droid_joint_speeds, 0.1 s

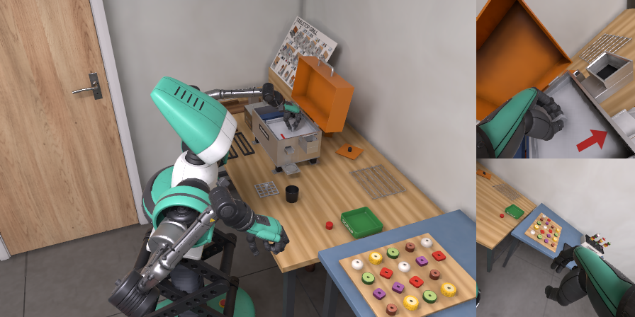R joints 99 106 -37 121 118 -95 7, 309 -366 399, 0 0 -100, 94 33 0, 34, tips 15 22 125, 24 71 125, 7 71 125, -10 40 66, -21 39 59. L joints 91 121 -78 115 78 -56 24, 366 587 185, 1 7 -100, -91 -41 -4, 3, tips 16 -37 124, 24 -55 126, 7 -55 125, -10 -43 56, -22 -42 51. Torso joints 205. Base. Camera 361 -1174 1265, -11 81 -58, 99 11 -4

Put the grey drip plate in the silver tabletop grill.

[0.00, 0.01, 0.00, 0.00, 0.00, 0.00, 0.00, 0.65, 0.000, 0.000, 0.000, 0.000, 0.000, 0.000, 0.000, 0.000, 0.000, 0.000, 0.000, 0.000, 0.000, 0.000, 0.000, -0.02, 0.04, -0.14, 0.05, -0.07, 0.20, 0.10, 1.00, 0.000, 0.000, 0.000, 0.000, 0.000, 0.000, 0.000, 0.000, 0.000, 0.000, 0.000, 0.000, 0.000, 0.000, 0.000, 0.000, 0.000, 0.000, 0.00]
